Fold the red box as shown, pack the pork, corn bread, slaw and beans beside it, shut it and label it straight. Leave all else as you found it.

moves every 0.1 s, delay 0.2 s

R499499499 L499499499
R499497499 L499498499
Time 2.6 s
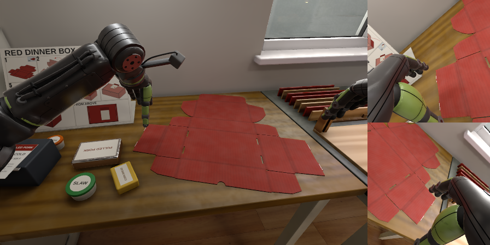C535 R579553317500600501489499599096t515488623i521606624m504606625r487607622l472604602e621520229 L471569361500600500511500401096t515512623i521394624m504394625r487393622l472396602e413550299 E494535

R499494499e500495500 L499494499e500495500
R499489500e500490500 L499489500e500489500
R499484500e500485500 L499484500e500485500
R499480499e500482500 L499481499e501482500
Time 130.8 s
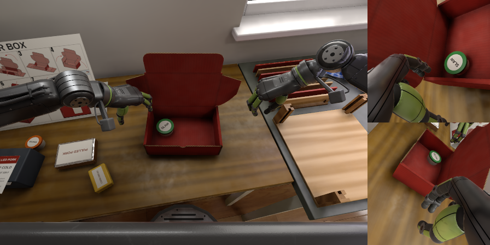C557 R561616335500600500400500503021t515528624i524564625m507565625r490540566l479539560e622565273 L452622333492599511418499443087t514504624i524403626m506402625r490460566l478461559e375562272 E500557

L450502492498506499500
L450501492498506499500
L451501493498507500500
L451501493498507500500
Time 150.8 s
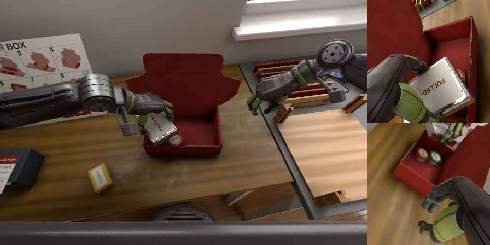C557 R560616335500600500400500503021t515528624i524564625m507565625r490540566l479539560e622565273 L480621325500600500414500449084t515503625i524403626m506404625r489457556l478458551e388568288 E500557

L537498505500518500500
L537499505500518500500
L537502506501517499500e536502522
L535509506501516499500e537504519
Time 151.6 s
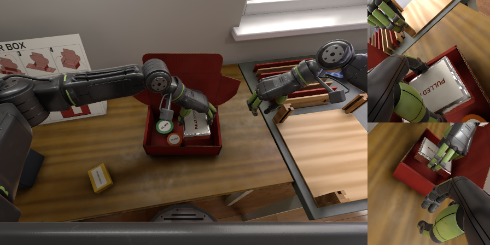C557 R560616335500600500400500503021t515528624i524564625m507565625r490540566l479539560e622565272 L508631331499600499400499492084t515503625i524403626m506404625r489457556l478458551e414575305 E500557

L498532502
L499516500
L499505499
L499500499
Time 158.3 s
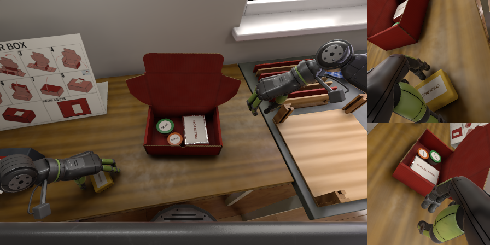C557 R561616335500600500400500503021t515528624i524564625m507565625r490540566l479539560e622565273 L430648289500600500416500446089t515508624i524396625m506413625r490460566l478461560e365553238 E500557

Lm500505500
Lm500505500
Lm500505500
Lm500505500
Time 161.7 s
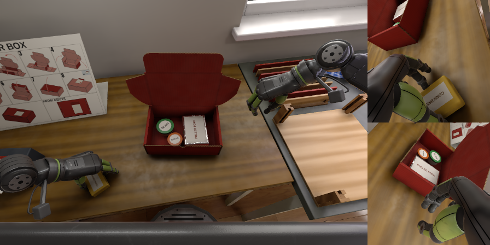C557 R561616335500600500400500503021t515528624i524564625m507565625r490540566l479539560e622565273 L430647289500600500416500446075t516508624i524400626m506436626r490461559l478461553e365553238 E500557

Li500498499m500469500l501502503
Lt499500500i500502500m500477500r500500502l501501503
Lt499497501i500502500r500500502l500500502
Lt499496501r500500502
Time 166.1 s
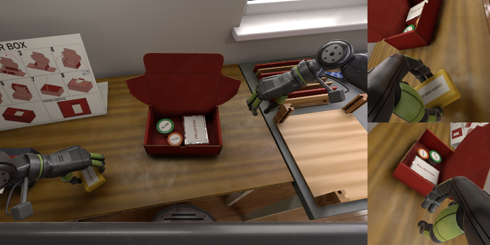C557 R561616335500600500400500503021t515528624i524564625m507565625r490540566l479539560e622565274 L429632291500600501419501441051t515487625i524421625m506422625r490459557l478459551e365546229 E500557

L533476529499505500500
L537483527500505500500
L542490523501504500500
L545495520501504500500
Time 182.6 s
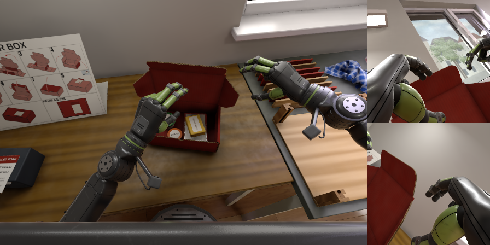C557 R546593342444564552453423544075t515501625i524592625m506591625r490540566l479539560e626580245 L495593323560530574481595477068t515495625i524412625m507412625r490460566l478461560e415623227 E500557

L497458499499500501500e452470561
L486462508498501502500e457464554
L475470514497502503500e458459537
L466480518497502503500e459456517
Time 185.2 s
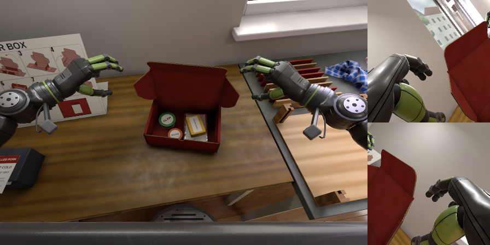C557 R547593342444564552453423544075t515501625i524592625m506591625r490540566l479539560e627580245 L447593344558564550452577458068t515495625i524412625m507412625r490460566l478461560e373585245 E500557

L510518482497511510500t500517498i500486500m500482500
L513522479496513513500
L513522480496512513500i500493499
L517521482497512513500i500496499
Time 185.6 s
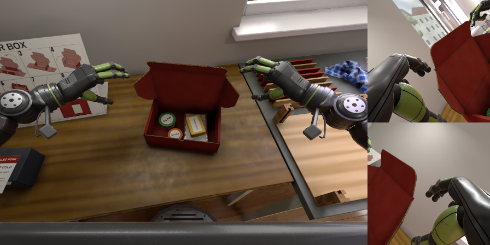C557 R547593342444564552453423544075t515501625i524592625m506591625r490540566l479539560e627580245 L450600338555573540437568462096t515510623i524398625m507396625r490460566l478461560e372581246 E500557

L522519485498512513500t500501500
L530515489499511514500
L538512494500510515500
R501499499 L543510498501509515500
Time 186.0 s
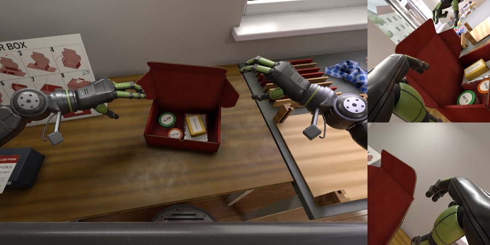C557 R547593342444564553453423544075t515501625i524592625m506591625r490540566l479539560e627580245 L459609331545584529419552473096t515513623i524394624m507394625r490460566l478461560e373580254 E500557

L544509499501508516500
L544509499502508516500
L544509500502508515500
L544509500502508514500
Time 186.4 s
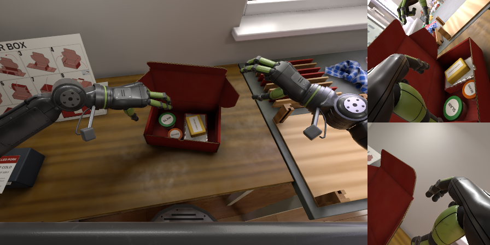C557 R547593342444564553453423544075t515501625i524592625m506591625r490540566l479539560e627580244 L478615331528593525406532485096t515512623i524394624m507394625r490460566l478461560e383586272 E500557

L544510501501508514500
L543512503501507512500
L541514505501506510500
L535520506500504508500
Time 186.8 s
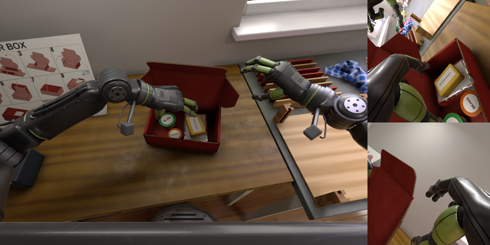C557 R547593342444564553453423544075t515501625i524592625m506591625r490540566l479539560e626580244 L496620332511596524401512497096t515512623i524394624m507394625r490460566l478461560e401590289 E500557

L528527507500503506500
L515535506
L505538505
L499531503501500499500
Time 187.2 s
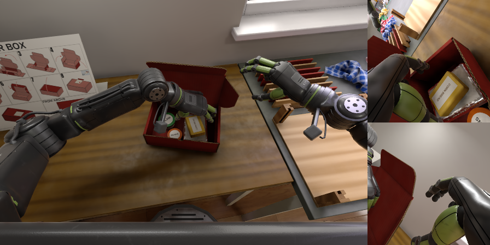C557 R547593342444564552453423544075t515501625i524592625m506591625r490540566l479539560e626580244 L508632335502597523400502501096t515512623i524394624m507394625r490460566l478461560e415594295 E500557

L499520501
R499499499 L499512501
L500508500
L500504499
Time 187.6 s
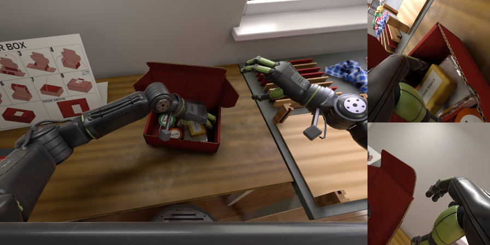C557 R547593342444564553453423544075t515501625i524592625m506591625r490540566l479539560e626580244 L508643337503597524400503502096t515512623i524394624m507394625r490460566l478461560e417598293 E500557

L499501499
hold
hold
hold
hold
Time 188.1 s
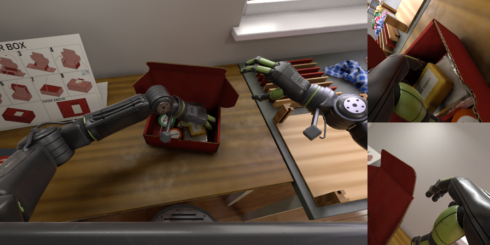C557 R547593342444564552453423544075t515501625i524592625m506591625r490540566l479539560e626580244 L509644337503597524400503502096t515512623i524394624m507394625r490460566l478461560e417598293 E500557

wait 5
Lt500490501i500505501m500506500
hold
Lt500491501i500506501
Lt500493500i500505500m500506500
Lt500499500i500505500
Lt500497500i500501500m500501500
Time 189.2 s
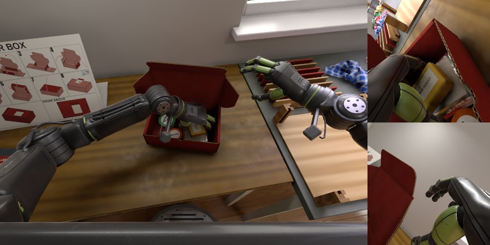C557 R547593342444564552453423544075t515501625i524592625m506591625r490540566l479539560e626580244 L509644337503597524400503502087t515503624i524401625m507401625r490460566l478461560e417598293 E500557

Lt500492501i500502501m500502501r500500499l501500499
Lt500487501i500504501m500504500r500500497l501500497
Lm500505500
Lt500488501i500506501m499507500r500500497
Lr500500497l501499497
Li499506501
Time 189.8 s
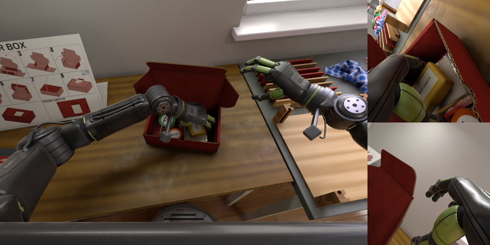C557 R547593342444564552453423544075t515501625i524592625m506591625r490540566l479539560e626580244 L509644337503597524400503502084t515500624i524402625m507402625r490460563l479461557e417598293 E500557

Lr500500497
L499498499m500505500r500500497l500500498
L499496500
L500495502500501500500i500505501r500499497l500500498
L501496506500503500500
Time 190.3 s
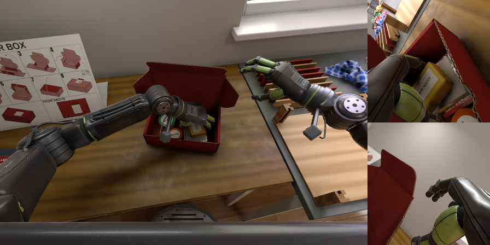C557 R547593342444564552453423544075t515501625i524592625m506591625r490540566l479539560e626580244 L508644337503597524400503502083t515500624i523402625m506402625r490460559l479460553e417598293 E500557

L501498507500503500500
L501499505500502500500r499499499l500499499
L500500502
L499500500501501499500
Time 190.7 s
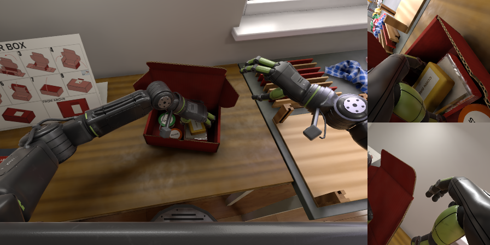C557 R547593342444564552453423544075t515501625i524592625m506591625r490540566l479539560e626580244 L509644339503597524400502505083t515500624i524402626m506402625r490459557l479460552e419597294 E500557

L499499499r500499499l500499499
L499498499500500500500
hold
hold
L499499499t500494500i500503500m500503500
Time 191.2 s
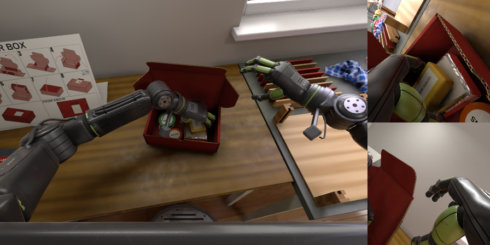C557 R547593342444564552453423544075t515501625i524592625m506591625r490540566l479539560e626580244 L509644340504597524400503506083t515500624i524402626m506402625r490458556l478458551e419597294 E500557

Lt500499500i500501500m500501500
Lt500502500i500498500m500498500
Lt500504500i500496500m500496500
Lt500510499i500493499m500491500r500501502l500501501
Lt500511498m500493500r500501504l500501503
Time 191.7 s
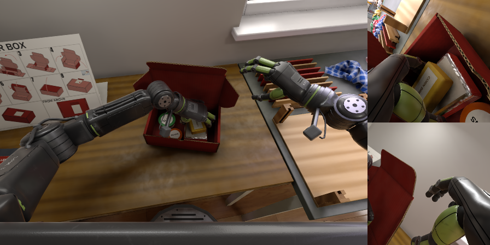C557 R547593342444564552453423544075t515501625i524592625m506591625r490540566l479539560e626580244 L509644340504597524400503506087t515502624i524401625m506401625r490458556l478458551e419597294 E500557

Lt500507499r500503505l501502506
Lr500501506
Ll500501502
Lr500499503l500500502
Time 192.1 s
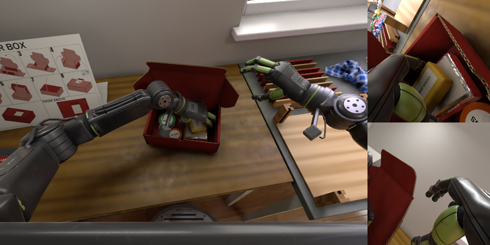C557 R547593342444564552453423544075t515501625i524592625m506591625r490540566l479539560e626580244 L509644340504597524400503506096t514513623i524394624m506393625r490461561l479461556e419597294 E500557

Lr500500502
Lr500500502l501501502
L499489498r500500502l500500502e498493504
L499469495l500500502
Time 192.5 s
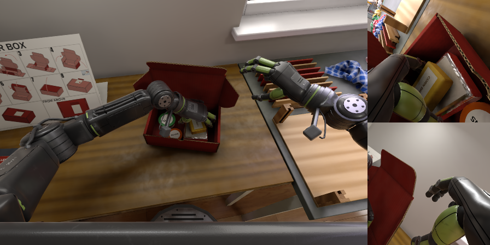C557 R547593342444564552453423544075t515501625i524592625m506591625r490540566l479539560e626580244 L509644340504597524400503506096t515513623i524394624m506393625r490460565l479461558e419597294 E500557

L497454491500499498500
L493452486500498496500
L488458483499496492500
L485467482499494487500
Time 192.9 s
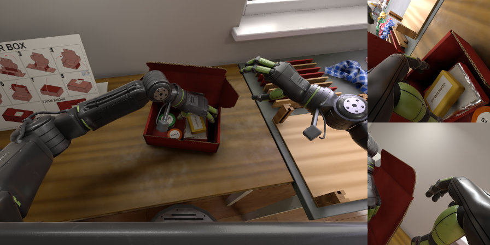C557 R547593342444564552453423544075t515501625i524592625m506591625r490540566l479539560e626580244 L508628336507597524400506504096t515513623i524394624m506393625r490460566l478461560e414592296 E500557

L482476482499493484500
L481480483499492483500
L482481484499492483500
L482482484499492484500
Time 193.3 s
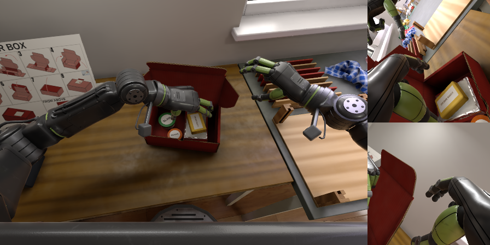C557 R547593342444564552453423544075t515501625i524592625m506591625r490540566l479539560e626580244 L502616329525593525404527494096t515513623i524394624m506393625r490460566l478461560e401593286 E500557

L486486486499493487500
L493493492
L498498498
hold
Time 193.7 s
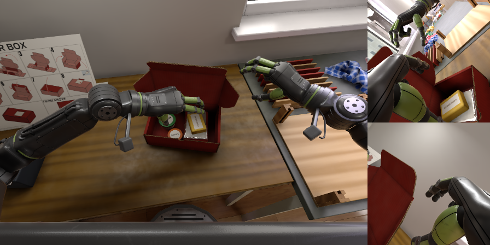C557 R547593342444564553453423544075t515501625i524592625m506591625r490540566l479539560e626580244 L497610324539588527411544485096t515513623i524394624m506393625r490460566l478461560e392594276 E500557

hold
L499499499500500499500
R499500496t500504500i500495500m500495500 L499498498t500495501i500506501m500505500
R498510484500504499500t500511500i500487500m500488500 L496495496500499497500t500488501i500515501m500512500
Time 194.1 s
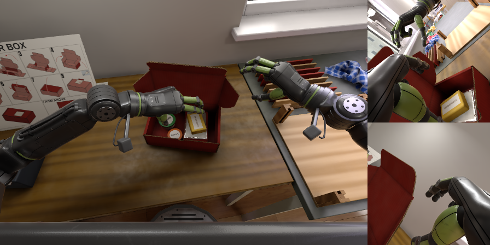C557 R547593342444564552453423544075t515501625i524592625m506591625r490540566l479539560e626580244 L497610324539588527412544485096t515513623i524394624m506393625r490460566l478461560e391594276 E500557

R497522470499509499500t500511500m500488500 L494492494500497494500t501488501i500515501m500512500
R496528461499512499500t500511500i500488500m500488500 L492490492500496492500t501488501i500510500m500512500
R496529459499513500500t500510500i500489500m500488500 L492489492501496491500m500505500
R496530460499513499500t500510500i500495500m500495500 L491484493501495489500t500497499m500505500
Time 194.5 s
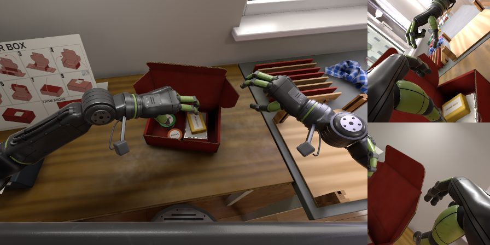C557 R546601331451565558458424550052t515512625i524578625m506579625r490540566l479539560e626582232 L495607322545585529416551482077t515500625i524410626m506406625r490460566l478461560e388594271 E500557

R495531462499512499500t500508500i500495500m500495500 L491478494502493486500t500501499i500501500m500502500
R486528468499514499500t500506499i500496499m500496499l500500499 L493474496504493484500t500491500i500508500m500510499r500500498l501500499
R474524477499516499500t500501500i500498500m500498500l500500499e477527484 L496471499505493484500t500497500i500502500m500502500r499500500l501500500
R463518489499517499500t500510498i499495499m500495499r500500499e469541500 L498470502505493484500t500483499i500507500m500507499r500500498l500500498
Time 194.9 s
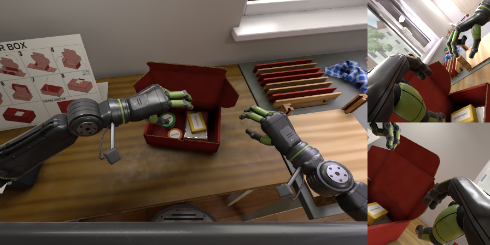C557 R544614316464566566468425558033t515523624i524571625m506571625r490540566l479539560e618591214 L493598321558573536430567477068t515496625i524413625m506412625r490460566l479461560e384595263 E500557

R455513499498517500500t499500500i500501500m500500501r500501500l500500501e453555507 L499470502505494484500t500504500i500495500m500496501r500500501l500500501
R451510503498517500500i500501500r500500501l500500501e435559505 L500470502506494483500t500505500i500496500
R450510503498517499500t500496501r500500501e420552499 L500470502506493483500
R450511503499517499500m500501500e414540494 L499470504506493484500t500504499
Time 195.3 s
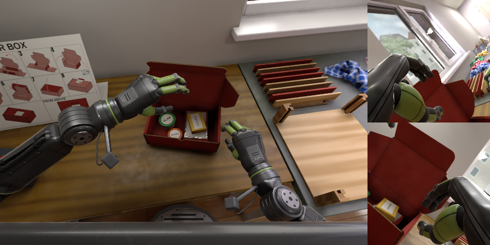C557 R527621314483568571485427566028t515526624i523569625m506569625r490540566l478539560e597612214 L493584322569554548451584477063t515491625i524413626m506413625r490460566l479461560e387602256 E500557

R452514504499516500500e421526499 L500471506506493484500
R465526503499511500500e454514509 L502472514507493485500
R482537502500506500500e484506510 L504473525508493486500
R496535500 L507475536509494487500
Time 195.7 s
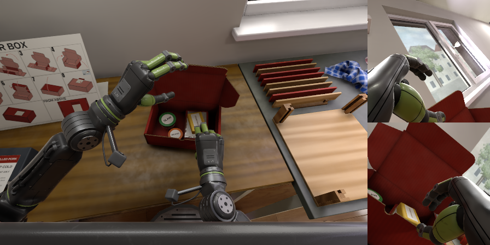C557 R508631316501569572500428569031t515524624i524570625m506570625r490540566l478539560e567625215 L494569327574529561477596483068t515495624i524412626m506412626r490460566l479461560e401614252 E500557

R500524498 L508478542510494488500
R501512497 L507487543509495490500
R500504497499500500500 L506497542507496492500
R500501498 L504501528505497495500
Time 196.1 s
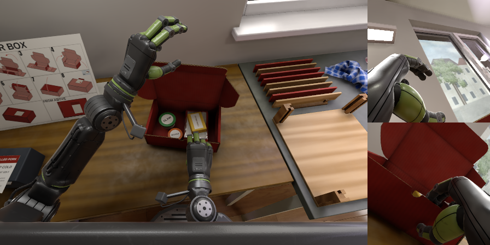C557 R507640315502569573501427569031t515524624i524570625m506570625r490540566l478539560e566625215 L495561343572509568493600494068t515495624i524412626m506412626r490460566l479461560e411616264 E500557

L501501510
hold
Ri500498501
hold
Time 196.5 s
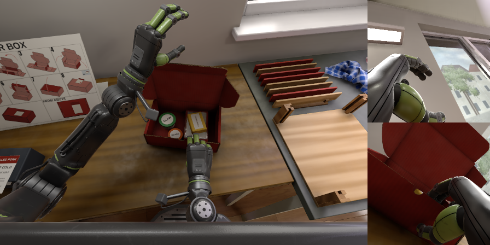C557 R507640315502569572501428569032t515524624i524571625m506570625r490540566l478539560e566625215 L496561351571503570498600498068t515495624i524412626m506412626r490460566l479461560e412614270 E500557

Ri500497500
R500500499i500496499 L501499500
Ri500496499 L502499499
Ri500496499 L502499499
hold
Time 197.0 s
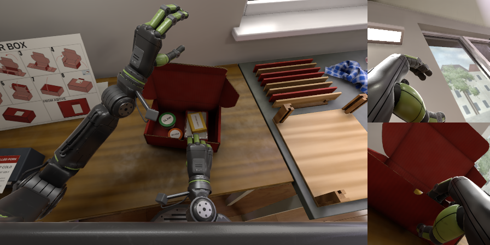C557 R507640315502569572501428569032t515524625i524571626m506570625r490540566l478539560e566625215 L497561351571503570498600498068t515495624i524412626m506412626r490460566l479461560e412614270 E500557

hold
R500500497 L501507499
R499500495500501500500 L500514498
Ri499497500 L499517493501501499500
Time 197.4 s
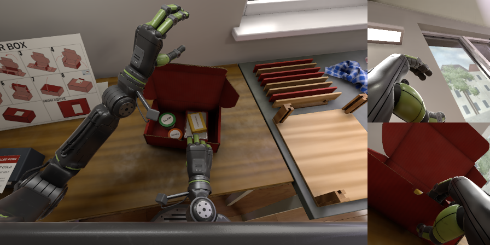C557 R507640315502569572501428569031t515524625i524570625m506570625r490540566l478539560e566625214 L497562351571503570498600498068t515495624i524412626m506412626r490460566l479461560e412614270 E500557

R500499498 L498518486502501497500
R500499499 L498518481
L498519480
L499520480500500501500
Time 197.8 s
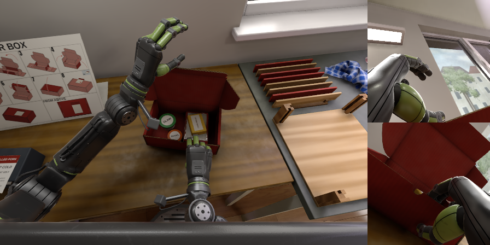C557 R507640314503570572502428569031t515524625i523569625m506570625r490540566l478539560e566625214 L496569346572500570500600500066t515493624i524412626m506412626r490460566l479461560e409615264 E500557

L500523481499500502500t499504500
L501525482496500505500
L501524483494500506500t499504500
Ri500498500 L500515489496500504500
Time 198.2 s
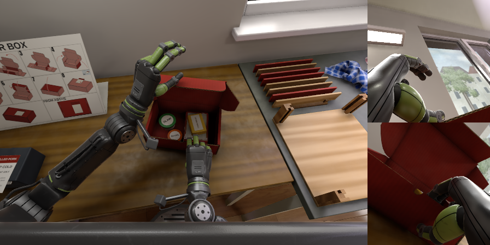C557 R506640314503570572502428569031t515524625i523570626m506570625r490540566l478539560e566625214 L495578338571503570498600498067t515494624i524412626m506412626r490460566l479461560e405616255 E500557

L501507497498500502500t500504500
Ri501498499
Lt500506499
Lt500506499
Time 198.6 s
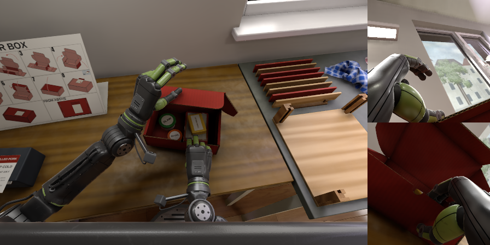C557 R506640314503569572502428569031t515524625i523570626m506570625r490540566l478539560e566625214 L495583334571510570493599493066t515493625i524412626m506412626r490460566l479461560e404617251 E500557

Ri500499500 L502504498500506500500
L504507493500514500500t499507499
L504508493500518500500t501507499
Ri499500500 L503509495500519501500
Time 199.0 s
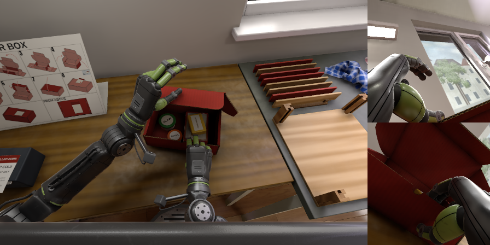C557 R506640314503569572502428569031t515524625i524569625m506570625r490540566l478539560e565625214 L496584333575510565493600494066t514493625i524412626m506412626r490460566l479461560e398612256 E500557

Ri500501500 L503510496499519501500t502508499
Ri500502500 L504512497499519502500
L505513499499516503500t503509499
L504513501499511503500
